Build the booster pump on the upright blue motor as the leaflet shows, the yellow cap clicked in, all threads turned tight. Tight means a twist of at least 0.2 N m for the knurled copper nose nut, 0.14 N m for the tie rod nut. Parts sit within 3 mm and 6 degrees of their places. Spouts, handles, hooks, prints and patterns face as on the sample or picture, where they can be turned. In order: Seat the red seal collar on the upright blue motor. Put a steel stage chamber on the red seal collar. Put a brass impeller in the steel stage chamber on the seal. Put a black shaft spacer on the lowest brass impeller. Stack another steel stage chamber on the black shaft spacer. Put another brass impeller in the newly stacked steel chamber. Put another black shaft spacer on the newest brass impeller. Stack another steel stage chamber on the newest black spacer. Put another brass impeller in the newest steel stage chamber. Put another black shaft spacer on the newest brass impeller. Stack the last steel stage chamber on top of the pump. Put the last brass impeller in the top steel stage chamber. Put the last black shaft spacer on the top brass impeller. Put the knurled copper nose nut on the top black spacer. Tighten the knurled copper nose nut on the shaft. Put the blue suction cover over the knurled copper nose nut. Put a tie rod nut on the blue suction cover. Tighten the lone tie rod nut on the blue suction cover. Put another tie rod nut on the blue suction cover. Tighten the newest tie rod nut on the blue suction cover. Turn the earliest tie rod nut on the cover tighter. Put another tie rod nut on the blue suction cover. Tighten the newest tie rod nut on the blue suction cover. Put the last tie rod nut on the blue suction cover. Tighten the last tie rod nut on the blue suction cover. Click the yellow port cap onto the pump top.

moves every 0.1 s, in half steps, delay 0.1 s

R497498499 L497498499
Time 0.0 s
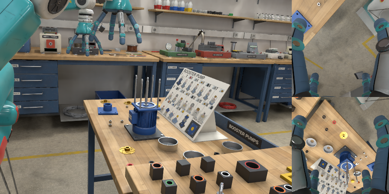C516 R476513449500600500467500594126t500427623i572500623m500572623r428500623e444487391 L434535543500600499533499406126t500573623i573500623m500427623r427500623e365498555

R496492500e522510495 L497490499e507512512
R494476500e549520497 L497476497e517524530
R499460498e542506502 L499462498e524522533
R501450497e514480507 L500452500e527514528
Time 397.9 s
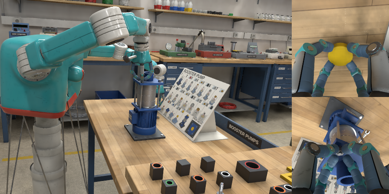C516 R499557523508598516495484599014t500488620i512500620m500515621r487500620e472505445 L526618635500600500587500451034t500523622i523500622m500476622r476500622e462544661

hold
hold
L500498500
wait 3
R498474501 L497472499
R494452496 L497442499
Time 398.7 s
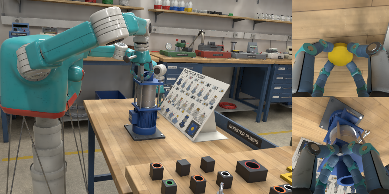C516 R499556523508598516495484599014t500488620i512500620m500515621r487500620e472505445 L526618635500600500587500451034t500523622i523500622m500476622r476500622e462544661

R473444481494500502500t500497501i502500501m500501500r498500501 L498416494500498500500
R450450462487500505500t500494503i505500502m500503501r496500502 L498402490500496500500
R436462450481500508500t500493503i506500502r495500502 L498394484500496500500
R434474449482500509500t500495502i505500502m500503501r496500502e473476476 L495396476500494500500
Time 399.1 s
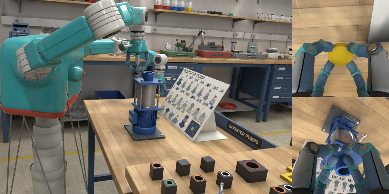C516 R492546517506599510495490599018t500485621i514500621m500517622r484500621e469500443 L525600633500600500588500453034t500523622i523500622m500476622r476500622e461537663

R446484457486500508500t500497501i504500501m500502501r497500501e476480479 L493398468500492500500
R462490470490500506500t500498501i503500501r498500501 L491400463500492500500
R479494485m500501501 L491404456500490500500
L490408448500488500500
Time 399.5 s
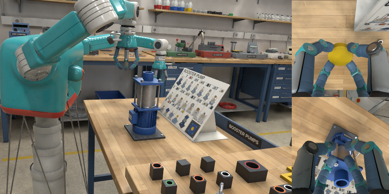C516 R482543509501600501495499600024t500481623i519500623m500519623r481500623e464496439 L524578626500600500591500458034t500523622i523500622m500476622r476500622e460527661

L487414441500486500500
L486418434500484500500
L483424427500482500500
L483430421500480500500
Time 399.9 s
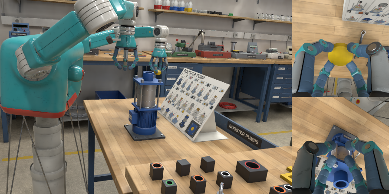C516 R481543509500600500495500600026t500481623i520500623m500520623r481500623e464496438 L521560613500600500595500469034t500523622i523500622m500476622r476500622e463518656

L483438416500478500500e517464452
L481442412498478501500e518462445
R497496499 L478450410498478501500
L479458407500478500500
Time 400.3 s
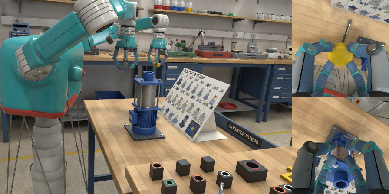C516 R481543508500600500495500600026t500481623i520500623m500520623r481500623e464496438 L517546591500600500599500486034t500523622i523500622m500476622r476500622e468509642

L480464402500476500500
L479470401500476500500
L477476401500474500500
L477482401500474500500
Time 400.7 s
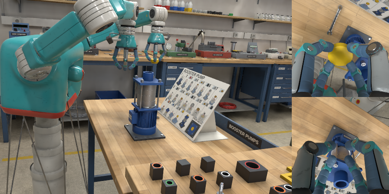C516 R481543508500600500495500600026t500481623i520500623m500520623r481500623e464496438 L512540570500600500600500505034t500523622i523500622m500476622r476500622e471504627

L478488399498476501500
L478494399498476501500
L476500400500476500500
L477506408499476498500
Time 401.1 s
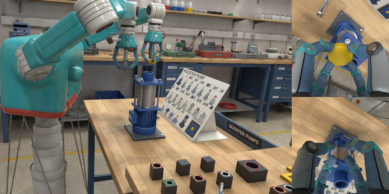C516 R481543508500600500495500600026t500481623i520500623m500520623r481500623e464496438 L508539548500600500597500523034t500523622i523500622m500476622r476500622e472502609

L484514429499482498500
L487518453500488500500
L493512477
hold
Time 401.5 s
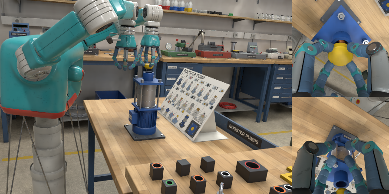C516 R481543508500600500495500600026t500481623i520500623m500520623r481500623e464496438 L505543537500600500594500533034t500523622i523500622m500476622r476500622e472503600

hold
hold
L498500501
L500504500
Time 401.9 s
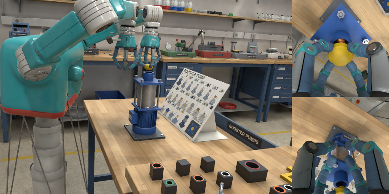C516 R481543508500600500495500600026t500481623i520500623m500520623r481500623e464496438 L505543537500600500594500533034t500523622i523500622m500476622r476500622e472503599

L500506500
L498506501
L498508501
L498508501
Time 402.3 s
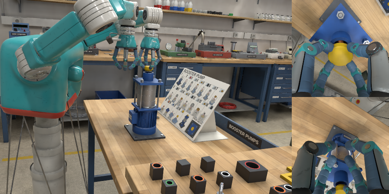C516 R481543508500600500495500600026t500481623i520500623m500520623r481500623e464496438 L505545537500600500594500533034t500523622i523500622m500476622r476500622e472504599

L498508501
L498506501
L497506499
L497506499
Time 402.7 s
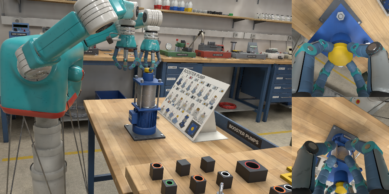C516 R481543508500600500495500600026t500481623i520500623m500520623r481500623e464496438 L506547537500600500594500533034t500523622i523500622m500476622r476500622e473505600

L498506501
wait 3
L497504499
L497508499
L498512501
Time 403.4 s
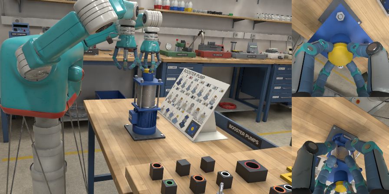C516 R481543509500600500495500600026t500481623i520500623m500520623r481500623e464496438 L506548537501600500594500533034t500524622i523500622m500477622r476500622e473505600

L498516501
R500498500 L497518499
L497522499
L498526501
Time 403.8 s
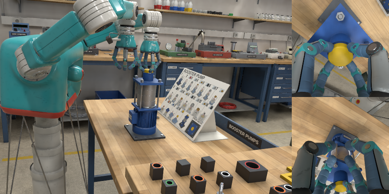C516 R481543509500600500495500600026t500481623i520500623m500520623r481500623e464496438 L506548537501600500594499533034t500524622i523500622m500477622r476500622e473505601

L497526499
L497530499
L497532499
L497534499
L497536499
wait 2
